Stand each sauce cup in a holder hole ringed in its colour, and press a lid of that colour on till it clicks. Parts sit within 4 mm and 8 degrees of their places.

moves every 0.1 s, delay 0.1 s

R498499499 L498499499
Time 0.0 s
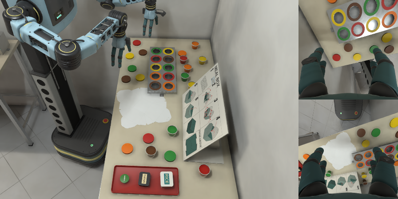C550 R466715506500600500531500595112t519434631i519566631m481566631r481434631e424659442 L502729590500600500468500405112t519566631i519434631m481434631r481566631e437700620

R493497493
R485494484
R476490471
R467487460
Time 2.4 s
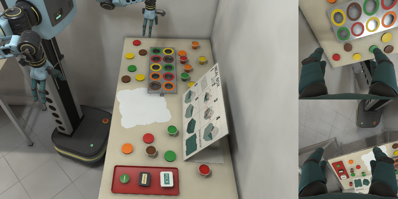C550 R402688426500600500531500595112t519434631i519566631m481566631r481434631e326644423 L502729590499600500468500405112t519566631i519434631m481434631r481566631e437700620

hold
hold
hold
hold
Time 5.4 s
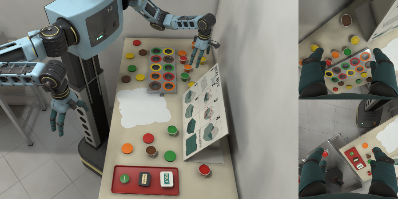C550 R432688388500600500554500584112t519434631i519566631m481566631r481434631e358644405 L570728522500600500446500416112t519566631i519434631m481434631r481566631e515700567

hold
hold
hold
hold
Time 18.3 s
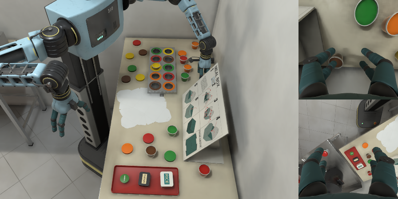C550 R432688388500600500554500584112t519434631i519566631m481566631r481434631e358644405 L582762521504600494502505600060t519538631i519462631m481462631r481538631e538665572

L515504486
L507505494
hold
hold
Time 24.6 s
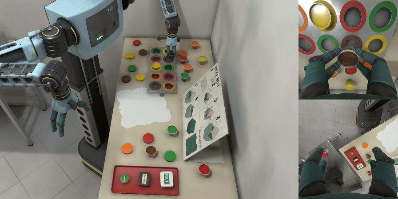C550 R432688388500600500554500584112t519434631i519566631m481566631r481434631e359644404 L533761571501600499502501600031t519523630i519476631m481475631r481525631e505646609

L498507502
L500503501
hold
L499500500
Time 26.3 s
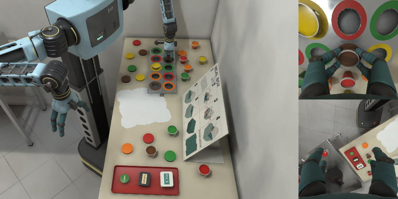C550 R432688388500600500554500584112t519434631i519566631m481566631r481434631e359644405 L531771573501600500502500600031t519523630i519476630m481475631r481525631e511650606

L499500501t500501500i500499500m500499500r500501500
L499498501t500503500i500497500m500497500r500503500
L499494500t500505500i500495500m500495500r500505500
L500489500t500515500i500486500m500487500r500513500
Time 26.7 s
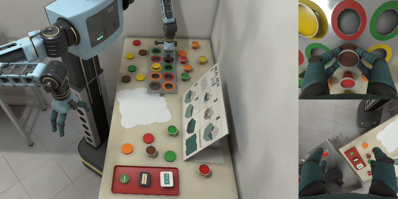C550 R432688388500600500554500584112t519434631i519566631m481566631r481434631e359644404 L531771573501600500502500600035t519525631i519474631m481472631r481528631e511650606

L503483500t500512500m500489500r500511500
L508479500i500491500m500492500r500507500
L521481499m500497500
L535485499
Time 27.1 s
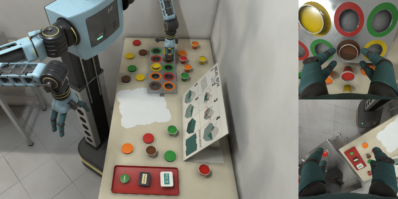C550 R432688388500600500554500584112t519434631i519566631m481566631r481434631e359644404 L533765573501600500502500600059t519538631i519462631m481462631r481538631e508648608

L545492498
L548497497
L542501497
L533502498
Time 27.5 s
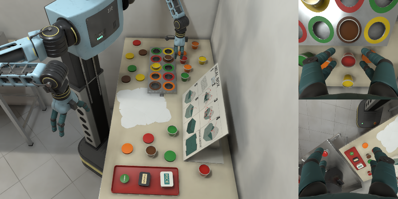C550 R432688388500600500554500584112t519434631i519566631m481566631r481434631e359644405 L549762572500600500502500600060t519538631i519462631m481462631r481538631e511649606

L520503499
L511503500
hold
hold
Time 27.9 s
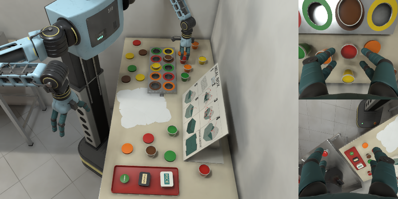C550 R432688388500600500554500584112t519434631i519566631m481566631r481434631e359644405 L556764572500600500502500600060t519538631i519462631m481462631r481538631e515652603

hold
L498509501t500495500i500505500m500505500r500495500
L498518501
L498522501t500495500i500505500m500505500
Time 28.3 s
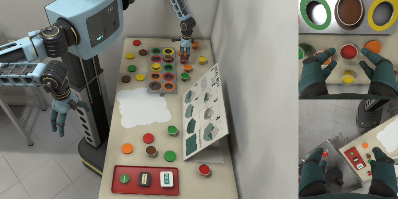C550 R432688388500600500554500584112t519434631i519566631m481566631r481434631e359644404 L556766572500600500502500600056t519536631i519464631m481463631r481536631e516652603

L499519500t500495500i500505500m500505500r500495500
L499512500t500495500i500505500m500505500r500495500
Lt500495500i500505500m500505500r500495500
Lt500496500i500505500m500505500r500494500
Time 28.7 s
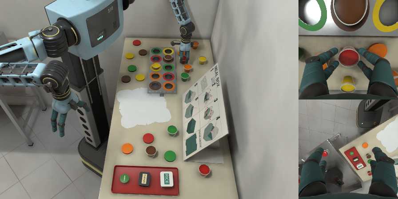C550 R432688388500600500554500584112t519434631i519566631m481566631r481434631e359644405 L556772572500600500502500600044t519530631i519469631m481469631r481531631e519656600

Lt500496500i500505500m500505500r500494500
Lt500496500i500505500m500505500r500494500
Lt500496500i500505500m500501500r500499499
Lt499500500i500501500m500502499r500497499
Lt500497499i500506499m500508498r500492498
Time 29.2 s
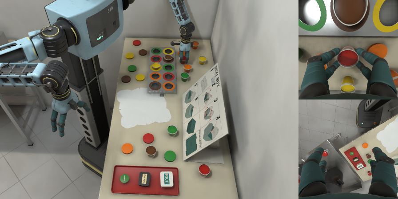C550 R432688388500600500554500584112t519434631i519566631m481566631r481434631e359644404 L556772572501600500502500600035t519526631i519474631m481472631r481526632e519656600

L499495501t500496499i500507498m500509498r500490498
L499489501t500497500i500505499m500507499r500493499
L498477500t500497500i500505499
L493468500
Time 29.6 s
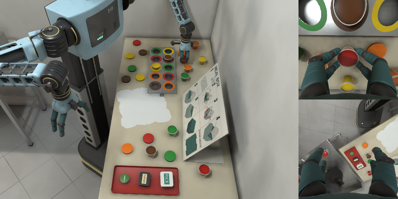C550 R432688388500600500554500584112t519434631i519566631m481566631r481434631e359644404 L556771572501600500502500600034t519525631i519475631m481473631r481525631e518655600

L477469501t500497499m500507499r500493498
L461477502t500496499i500506498m500508498r500492498e472483519
L450487502500500501500i500507498m500509498r500491498e472485517
L445494502e474488514
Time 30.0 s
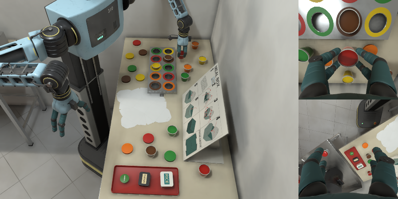C550 R432688388500600500554500584112t519434631i519566631m481566631r481434631e359644404 L549761572501600500502500600034t519525631i519475631m481473631r481525631e511649606

L444498502e476489511
L444501502
L444502502
L446504502
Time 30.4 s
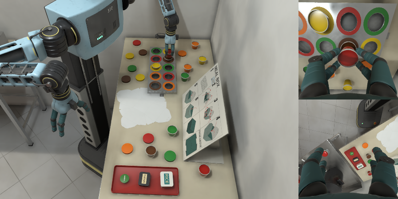C550 R432688388500600500554500584112t519434631i519566631m481566631r481434631e359644404 L530759573501600500502500600033t519525631i519475631m481473631r481525631e501644611

L456508501
L469513501e506502498
L484513500e512504496
L493510500e513504495
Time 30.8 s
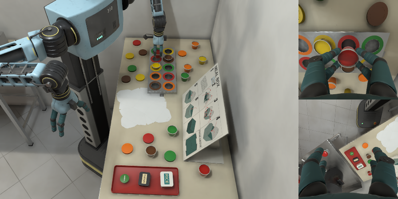C550 R432688388500600500554500584112t519434631i519566631m481566631r481434631e359644404 L513762573500600500502500600033t519525631i519475631m481473631r481525631e499643612

hold
hold
hold
hold
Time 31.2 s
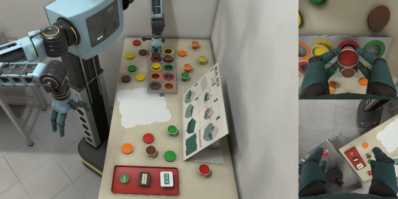C550 R432688388500600500554500584112t519434631i519566631m481566631r481434631e359644405 L512765573500600500502500600033t519525631i519475631m481473631r481525631e502644610

L500508501
L500517501
L501519501e518513492
L500516501e516511493
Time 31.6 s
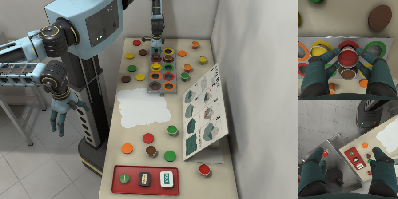C550 R432688388500600500554500584112t519434631i519566631m481566631r481434631e358644405 L512767573500600500502500600033t519525631i519475631m481473631r481525631e504646610

L500509500e511507495
hold
hold
hold
